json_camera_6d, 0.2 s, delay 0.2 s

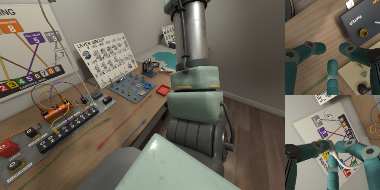R -258 -278 263, -45 -1 89, -40 90 -20, 10, tips 0 -14 145, 10 7 145, -11 7 145. L -433 392 161, -18 86 47, -58 29 -76, 25, tips 0 20 147, 18 -10 146, -18 -10 146. Base. Head -53 42. Camera 549, 0 -74 -68
{"right": {"position": [-0.258, -0.278, 0.263], "rotation": [0.800, 0.444, 0.404, -0.399, 0.896, -0.195], "gripper": 0.010, "thumb": [0.000, -0.014, 0.145], "index": [0.010, 0.007, 0.145], "middle": [-0.011, 0.007, 0.145]}, "left": {"position": [-0.433, 0.392, 0.161], "rotation": [0.793, 0.410, -0.451, -0.584, 0.295, -0.757], "gripper": 0.025, "thumb": [0.000, 0.020, 0.147], "index": [0.018, -0.010, 0.146], "middle": [-0.018, -0.010, 0.146]}, "base": [0.000, 0.000, 0.000], "head": [-0.921, 0.741]}

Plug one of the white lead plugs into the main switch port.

{"right": {"position": [-0.258, -0.278, 0.263], "rotation": [0.800, 0.444, 0.404, -0.399, 0.896, -0.194], "gripper": 0.000, "thumb": [0.001, -0.013, 0.144], "index": [-0.002, 0.004, 0.138], "middle": [0.000, 0.005, 0.140]}, "left": {"position": [-0.433, 0.392, 0.161], "rotation": [0.793, 0.410, -0.451, -0.583, 0.294, -0.757], "gripper": 0.024, "thumb": [0.000, 0.020, 0.147], "index": [0.017, -0.010, 0.146], "middle": [-0.017, -0.010, 0.146]}, "base": [0.000, 0.000, 0.000], "head": [-0.920, 0.741]}
